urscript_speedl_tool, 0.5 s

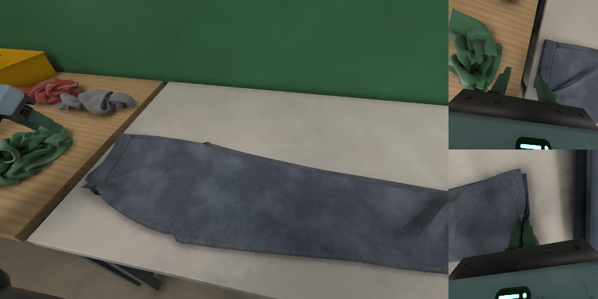R 625 381 139, -13 98 16, 97 16 -18, 4. L -418 261 338, 7 91 41, 98 1 -18, 50. Base. Head 10 45. Camera 1223, 0 71 71, 100 0 0

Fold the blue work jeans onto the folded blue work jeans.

speedl(in_tool([0.007, -0.042, -0.050, -0.04, 0.00, -0.01]), a=5) # right
rq_move(245) # right
speedl(in_tool([0.000, 0.000, 0.000, 0.00, 0.00, 0.00]), a=5) # left
rq_move(139) # left
set_base([0.000, 0.000, 0.000])
set_head([0.00, 0.00])
